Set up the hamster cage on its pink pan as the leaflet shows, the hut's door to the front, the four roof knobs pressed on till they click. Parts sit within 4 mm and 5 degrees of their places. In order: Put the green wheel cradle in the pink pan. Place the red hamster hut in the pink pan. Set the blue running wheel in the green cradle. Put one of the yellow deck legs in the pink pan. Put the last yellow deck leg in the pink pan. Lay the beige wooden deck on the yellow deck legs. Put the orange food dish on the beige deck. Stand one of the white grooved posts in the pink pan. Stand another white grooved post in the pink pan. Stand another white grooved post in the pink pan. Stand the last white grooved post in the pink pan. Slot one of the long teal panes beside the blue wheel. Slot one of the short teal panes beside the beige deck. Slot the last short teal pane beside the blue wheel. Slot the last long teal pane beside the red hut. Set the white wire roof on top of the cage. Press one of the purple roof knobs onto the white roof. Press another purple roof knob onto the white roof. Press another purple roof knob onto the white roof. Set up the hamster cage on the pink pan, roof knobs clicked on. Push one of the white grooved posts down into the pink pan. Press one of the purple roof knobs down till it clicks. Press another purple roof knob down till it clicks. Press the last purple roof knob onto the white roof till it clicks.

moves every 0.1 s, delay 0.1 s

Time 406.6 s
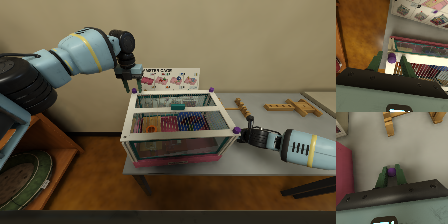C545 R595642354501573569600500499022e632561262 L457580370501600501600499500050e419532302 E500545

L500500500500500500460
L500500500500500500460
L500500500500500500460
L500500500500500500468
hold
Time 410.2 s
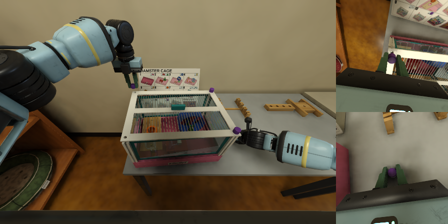C545 R595646355501573569600500499037e631564264 L457573370501600501600499500022e420529302 E500545

hold
hold
hold
R501498499
R500491495
R499481492500498500500
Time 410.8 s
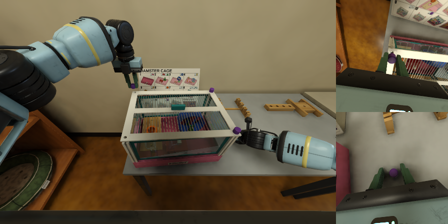C545 R595644354501573569600500499045e632563263 L457573370501600501600499500022e420529302 E500545

R499467491498494500500
R498456492496490500500
R497449495494487499500
R497447497493484499500
R497446498492482498500
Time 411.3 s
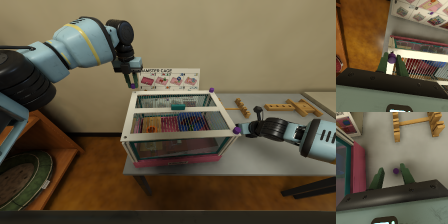C545 R594621350489578562598499518045e638549256 L457573370501600501600499501022e420529302 E500545

R496447498492482498500e503476495
R493448498493482498500e500479500
R490449498493481497500e498482504
R486455497493481496500
R481459497493482496500
